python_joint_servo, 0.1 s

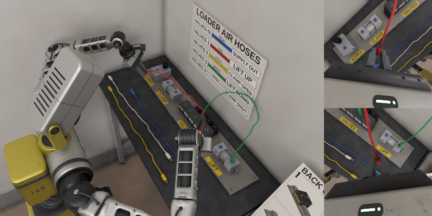R joints 98 57 -82 110 -96 75 5, 505 -197 1037, 47 22 -86, 71 -67 21, 14. L joints 102 67 -88 96 -81 72 -26, 519 307 1035, 42 -29 -86, -79 -58 -19, 13. Torso joints 368. Base. Camera 64 -690 1947, 33 60 -73, 87 -49 -1
right.servo_j([1.711, 0.986, -1.428, 1.912, -1.669, 1.311, 0.084])
right.gripper.move(0.014)
left.servo_j([1.780, 1.175, -1.532, 1.683, -1.421, 1.264, -0.462])
left.gripper.move(0.013)
torso.move(0.368)
base.move(0.000, 0.000, 0.000)

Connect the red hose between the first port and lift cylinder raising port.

right.servo_j([1.656, 1.066, -1.403, 1.927, -1.714, 1.166, 0.138])
right.gripper.move(0.000)
left.servo_j([1.733, 1.151, -1.513, 1.745, -1.451, 1.103, -0.295])
left.gripper.move(0.000)
